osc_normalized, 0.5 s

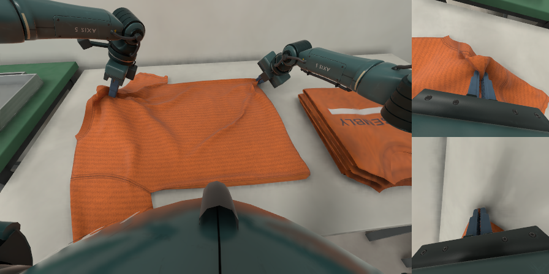R 742 -184 820, 60 22 -77, -52 -63 -58, 4. L 551 324 877, -9 51 -86, 99 14 -2, 7. Base. Head 3 50. Camera 106 4 1201, 64 3 -77, 5 -100 0

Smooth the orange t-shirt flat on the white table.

[0.000, 0.000, 0.000, 0.000, 0.000, 0.000, 0.98, -0.003, 0.019, -0.001, -0.083, -0.018, 0.000, 0.90, 0.000, 0.000, 0.000, 0.000, 0.000]
